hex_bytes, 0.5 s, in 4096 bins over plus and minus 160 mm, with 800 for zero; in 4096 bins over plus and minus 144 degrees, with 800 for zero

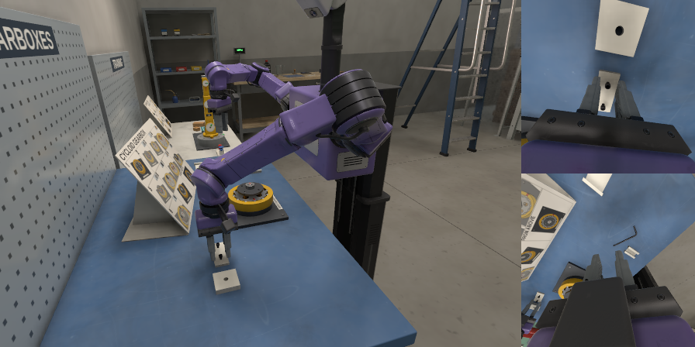R -167 312 1151, 0 100 0, 49 0 87, 26. L -119 484 597, 0 100 0, -96 0 -28, 28. Base. Camera 514, -1 41 91, 100 3 0

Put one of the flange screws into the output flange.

800800800800800800B9F801804806800800800FFF800800800
